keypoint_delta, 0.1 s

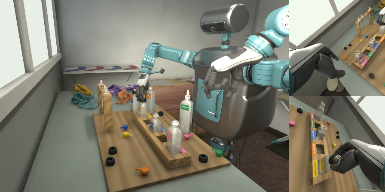R -4 294 952, 0 100 0, -41 0 -91, 24, tips 13 28 124, 24 68 125, 6 65 125. L 212 136 495, -1 98 21, 100 0 3, 25, tips 15 -19 124, 15 -74 125, 7 -44 74. Base. Camera 447, 0 28 96, 100 -2 0

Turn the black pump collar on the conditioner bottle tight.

R498500500499500483501500515t504528490i498485496m499486494 L500500500495499500504499500t500500500i500500500m500500499 B500500500
